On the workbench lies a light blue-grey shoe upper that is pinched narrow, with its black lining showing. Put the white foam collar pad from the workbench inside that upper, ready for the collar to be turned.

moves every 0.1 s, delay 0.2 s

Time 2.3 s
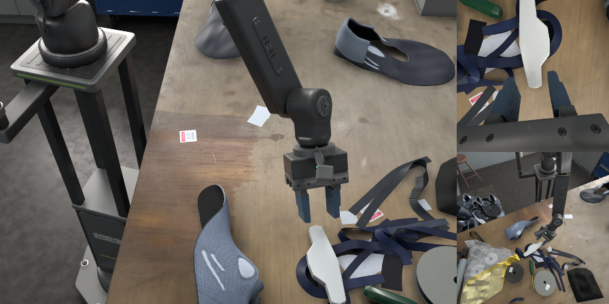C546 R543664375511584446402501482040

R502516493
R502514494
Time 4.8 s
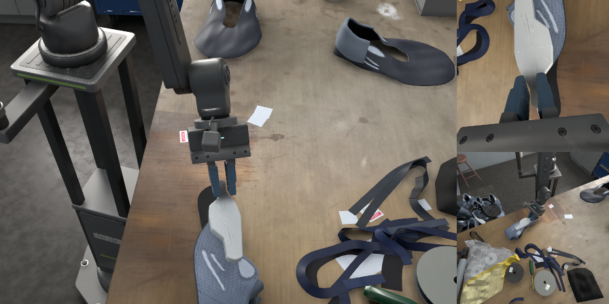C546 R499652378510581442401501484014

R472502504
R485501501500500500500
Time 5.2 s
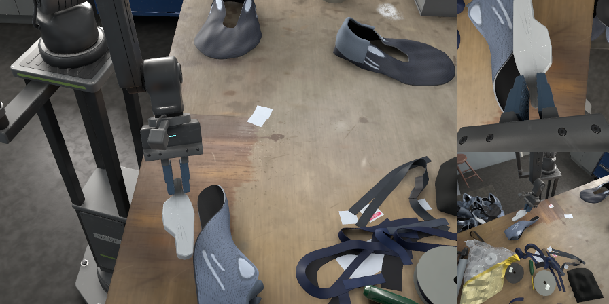C546 R481652380510581442401502485014

R501500500
hold
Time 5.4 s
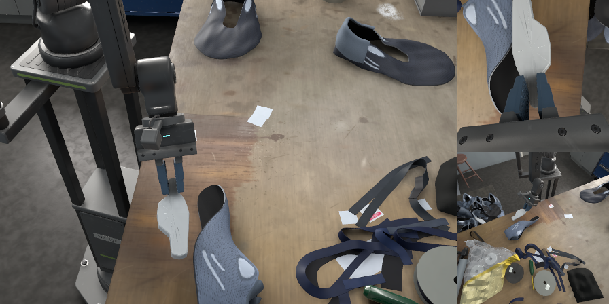C546 R480652380510581442401502485014

R500501500
R500509500
R500519500
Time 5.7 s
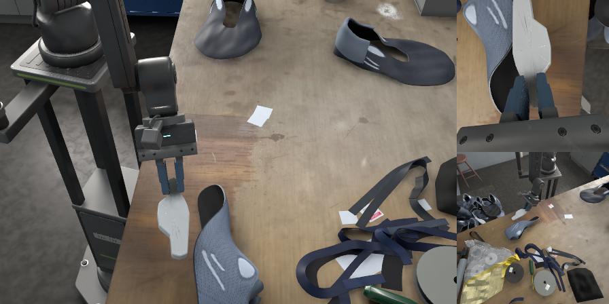C546 R480652380510581442401502485014

R501527500500500499500
R502530500
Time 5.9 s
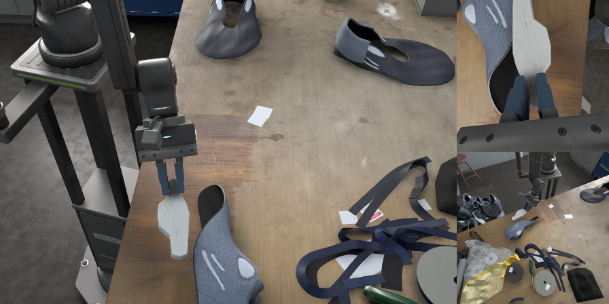C546 R480654381510581442401502485014

R508528498497499498500
R514522496494497498500
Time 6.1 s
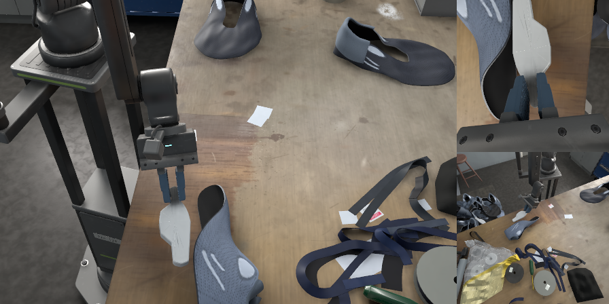C546 R480660381511581442401502485014

R521513493492495498500
R524505491491494497500
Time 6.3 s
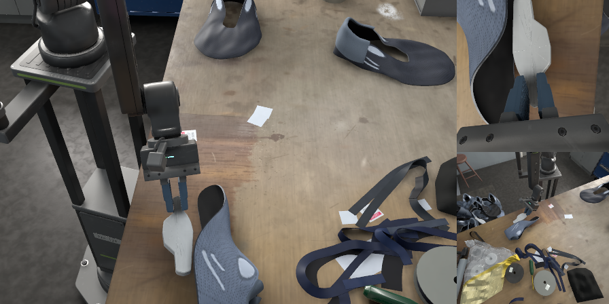C546 R482666380512580441401503484014

R521502491492495497500
R516501492493496498500
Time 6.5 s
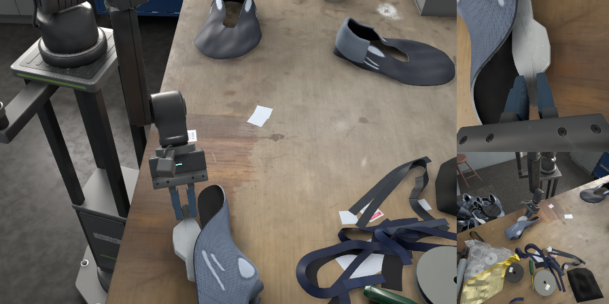C546 R486669379515576437402503481014

R513501492494496498500
R510502492495496498519
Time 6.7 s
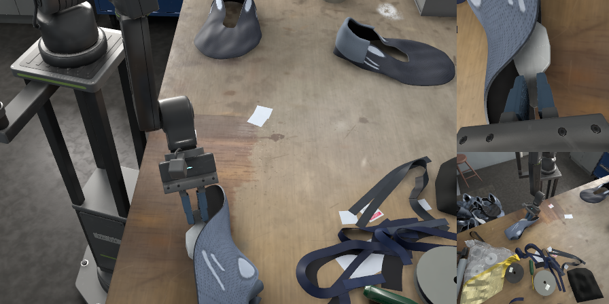C546 R491670377519571433403504477014

R508503491495497498500
R506503491495498498500
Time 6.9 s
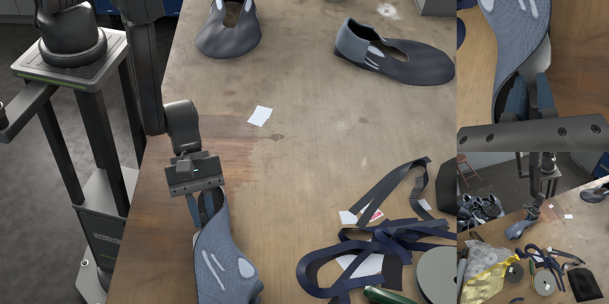C546 R494670375522568430404504474014

R503502495
R501500498499499499500
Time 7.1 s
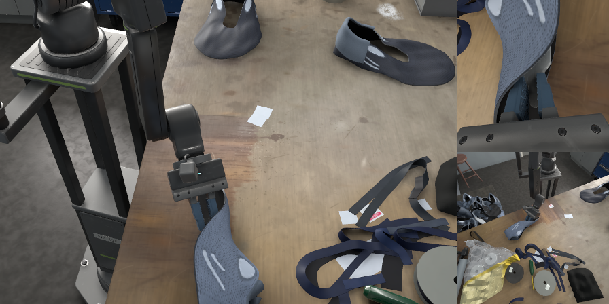C546 R495670373525565428404505471014

hold
R500500500
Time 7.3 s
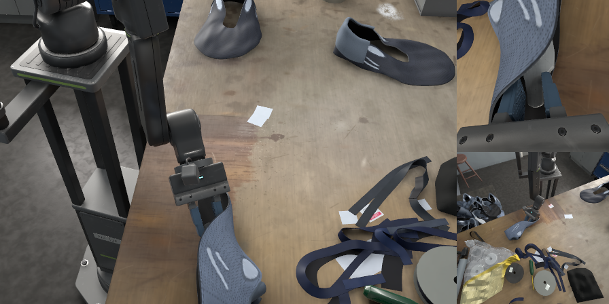C546 R496671372526563427405505470030

hold
hold
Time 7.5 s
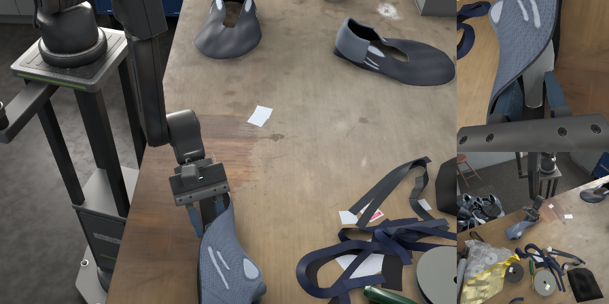C546 R496671372527563427405505470033

R497496507502500501507
R493492513504500502500
R492488516506501503500
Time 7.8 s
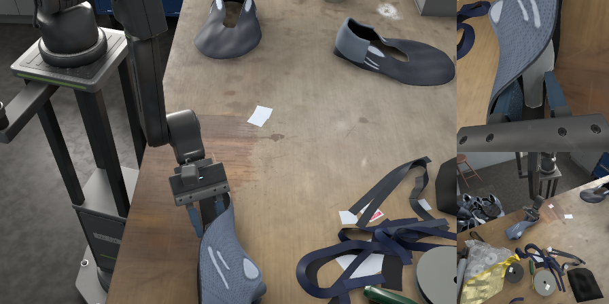C546 R496671372527563427405505470033

R493484515507501503523
R494476513509500504500
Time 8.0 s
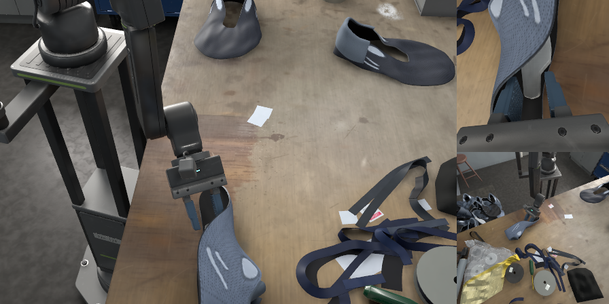C546 R494669375525566429405505470033

R495468511511500505500
R498461509513500505500
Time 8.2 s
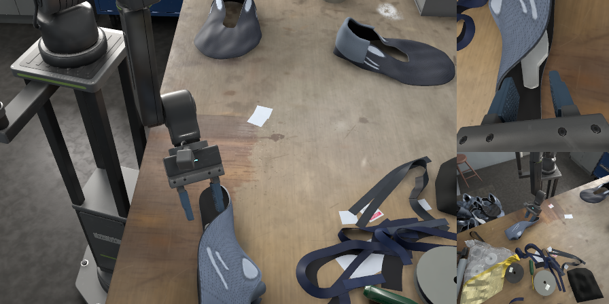C546 R493665378523570433404504471048

R501459507512500504500
R502465504509500503500
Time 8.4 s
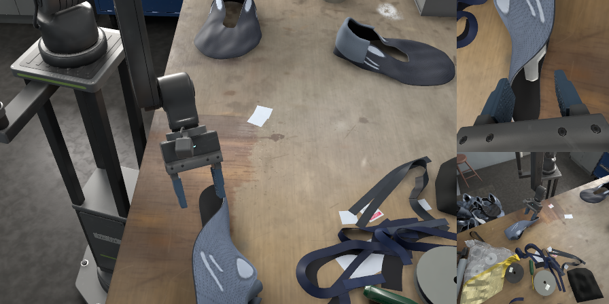C546 R492657381521577439404503471056

R502475503507500503500
R502487501
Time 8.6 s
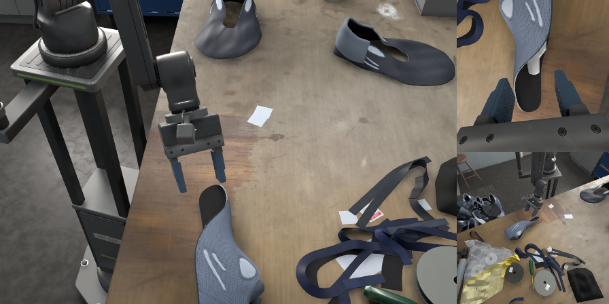C546 R492648382519582446404503471056

R501496500501500500500
hold
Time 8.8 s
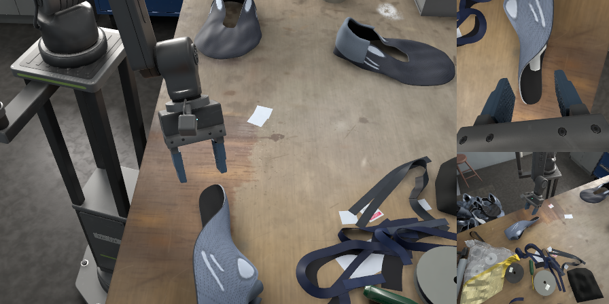C546 R493644382517585450404502472056

hold
hold
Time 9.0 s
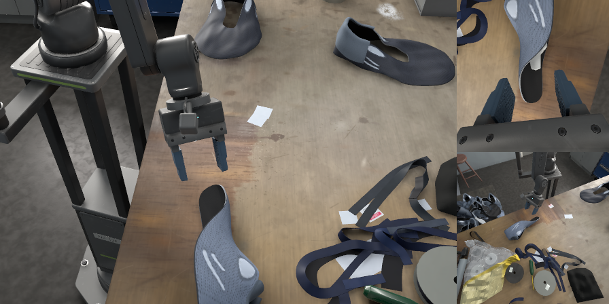C546 R493643382517585450404503472056

hold
hold
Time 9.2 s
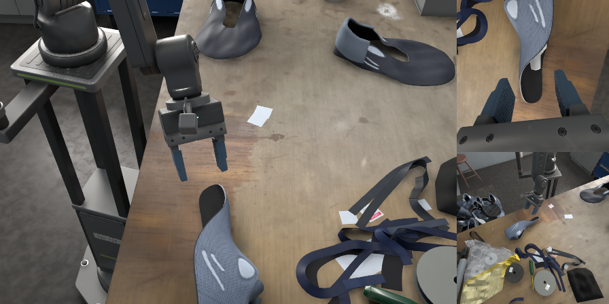C546 R493643382517585450404503472056

hold
hold
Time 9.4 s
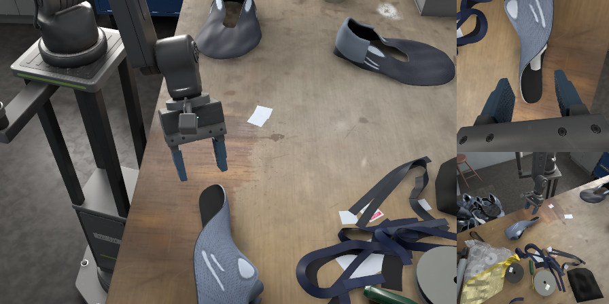C546 R493643382517585450404503472056

hold
hold
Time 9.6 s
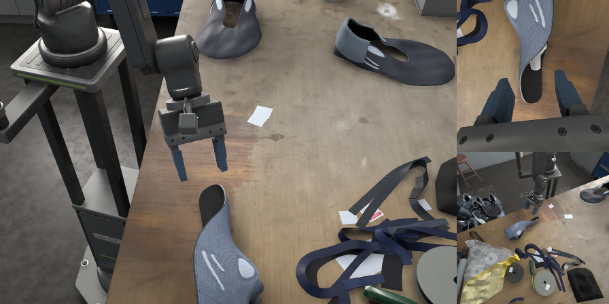C546 R493643382517585450404503472056

hold
hold
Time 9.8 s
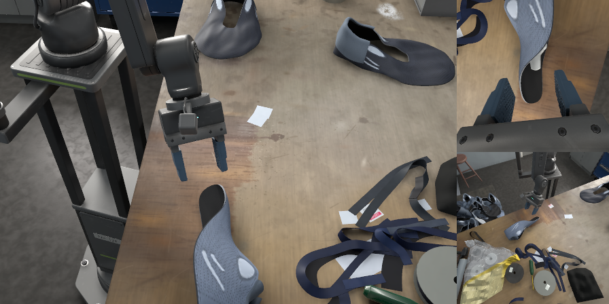C546 R493643382517585450404503472056

done
